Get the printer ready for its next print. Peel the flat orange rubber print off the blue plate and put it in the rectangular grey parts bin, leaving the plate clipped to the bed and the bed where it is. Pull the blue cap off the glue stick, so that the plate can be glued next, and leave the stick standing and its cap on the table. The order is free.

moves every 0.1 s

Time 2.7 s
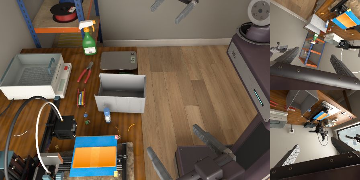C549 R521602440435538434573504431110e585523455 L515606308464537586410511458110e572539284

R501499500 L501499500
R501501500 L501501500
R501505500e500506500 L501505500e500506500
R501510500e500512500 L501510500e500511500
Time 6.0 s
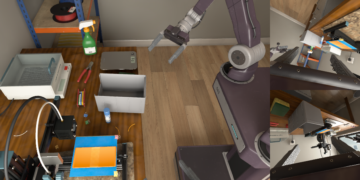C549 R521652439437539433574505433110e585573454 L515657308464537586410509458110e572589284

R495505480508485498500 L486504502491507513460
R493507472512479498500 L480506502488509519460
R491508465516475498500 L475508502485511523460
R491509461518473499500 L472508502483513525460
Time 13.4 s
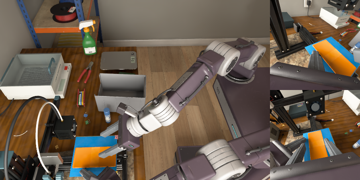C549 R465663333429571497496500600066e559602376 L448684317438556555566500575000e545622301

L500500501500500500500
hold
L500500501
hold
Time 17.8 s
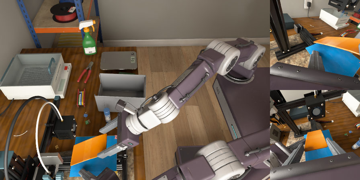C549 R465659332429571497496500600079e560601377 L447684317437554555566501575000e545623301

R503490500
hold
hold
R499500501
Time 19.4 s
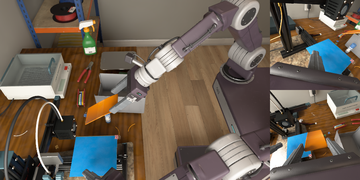C549 R474646371434575498499501600079e571574399 L453674313437556555566500575000e549611299

R512493560501502497500 L503496499
R512494561501503498500
R512495561
R512499560501503499500
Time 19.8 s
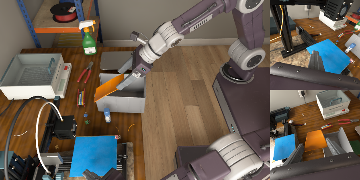C549 R478644396436577500502501600079e578567411 L453674313438556555566500575000e549610299

R512504560501504498500
R511510553501503498500
R508514542501502498500
R506513527
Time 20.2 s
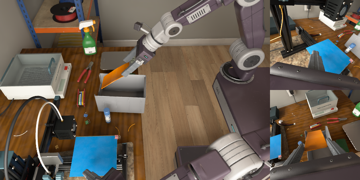C549 R482649416438578503505500600079e581565418 L453674313438556555566500575000e549610299

R503508513
R502503504500500499500
R501500501
hold
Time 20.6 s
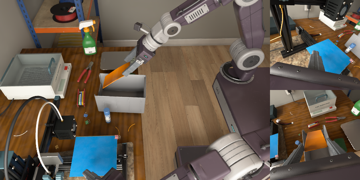C549 R483651418439579503506500600079e580565419 L453674313438556555566500575000e549610299

hold
hold
hold
R501499499
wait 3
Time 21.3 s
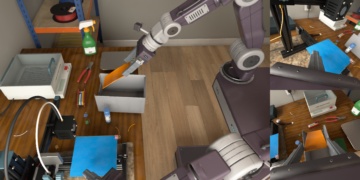C549 R483651418439579503506500600079e580565419 L453674313438556555566500575000e549610299

R500511501500500499500
R498524500500500498500
R495537500499499497500
R494545500499499496500
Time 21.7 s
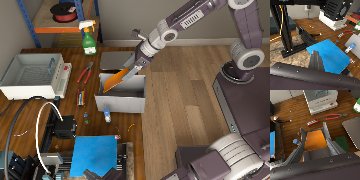C549 R482658418441581503505500600079e574569418 L453674313438556555566500575000e549610299

R496548500499499495500
R500545500499499495500
R509539500499500494500
R516534499500500493500
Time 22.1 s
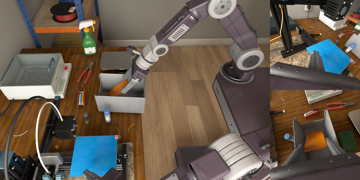C549 R481680418448586501504501600079e562577419 L453674313438556555566500575000e549610299

R515533499500500492500
R509534500500500491500
R504534500500500491500
R501532500500500493500
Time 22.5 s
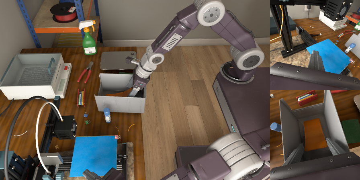C549 R485695417460592501504500600079e554584418 L453674313438556555566500575000e549610299

R501524500500500495500
R501515500
R501507501
R501503501
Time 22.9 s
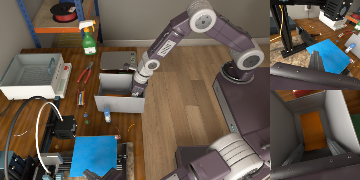C549 R485702417464593501504500600079e550589418 L453674313438556555566500575000e549610299

hold
hold
hold
hold
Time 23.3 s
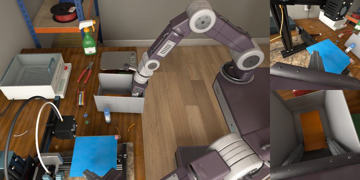C549 R485703417464593501504500600079e550589418 L453674313438556555566500575000e549610299

R500500500500500500510
R500500500500500500509
hold
hold
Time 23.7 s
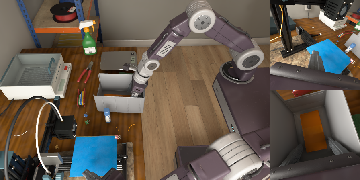C549 R485703417464593501504500600088e550589418 L453674313438556555566500575000e549610299

R502497501
R501490501
R499481500
R498467500
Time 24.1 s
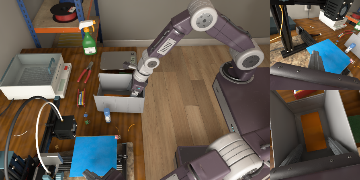C549 R485699417464593501504500600088e552587418 L453674313438556555566500575000e549610299

R498456500501501500500 L502498500
R497449500502502502500 L506491501
R495448496503503505460 L512483502499499499540
R494453485503505508460 L523471504499498498540
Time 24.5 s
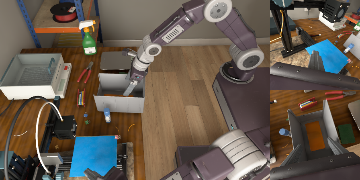C549 R483678417461592505507498600088e561577417 L455670313438556554566500575009e551605299

R492462472503506511460 L532462508498497498535
R489477459502505513470 L539460512498497498500
R486493451500505513500 L542463517498497497500
R483510450499506512500 L544468522498497497500
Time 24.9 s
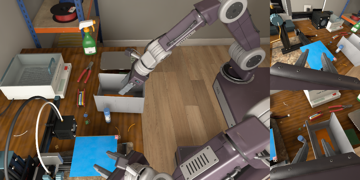C549 R478668400446584511516497599046e565575408 L470655317436559549561501579044e564582306

R481520455500506512500 L544474528498497497500
R482525467501506511500 L540483536499497497500
R484523480501505511500 L532491543499498497500
R490516492500503508500 L515502546498499496500
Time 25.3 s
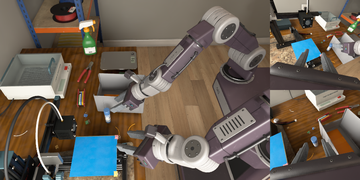C549 R470677385435574518525498597046e559586395 L486647331436563544557500582044e580568317

R496507498499501505500 L498511545498499496500
R498502501499500503500 L486514535499498497500
R500501501 L482512522499498499500
L489507511
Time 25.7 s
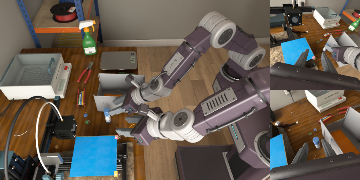C549 R469679385432571518526500597046e557588394 L483652345437566541555500584044e576569323

hold
hold
hold
L500499500
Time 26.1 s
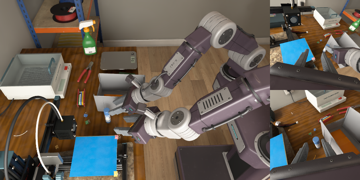C549 R469679385432571518525500597046e558588394 L481653347437566541554500584044e576570324

hold
L500499501500499500500
R500499501 L501499501
hold
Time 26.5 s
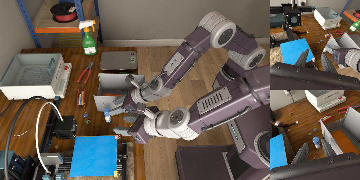C549 R469679385432571518526500597046e557588394 L481653347437566540554500584044e576570324

hold
hold
R499504502
R495509503
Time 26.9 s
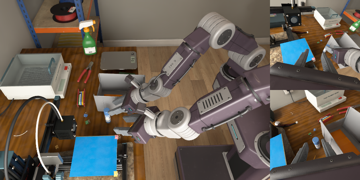C549 R468681385432571518526500597046e557588394 L481653347437566540554500584044e576570324

R490514504
R486518505
R485518505
R488515504
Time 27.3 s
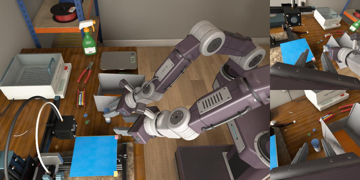C549 R462689387432571518526500597046e552596394 L481653347437566540554500584044e576570324

R492509503
R496503502
hold
R501499500500500500468
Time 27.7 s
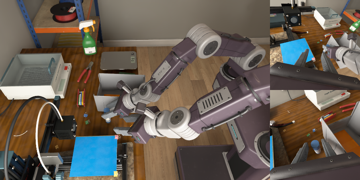C549 R460690387432571518526500597046e550599394 L481653347437566540554500584044e576570324

hold
hold
hold
hold
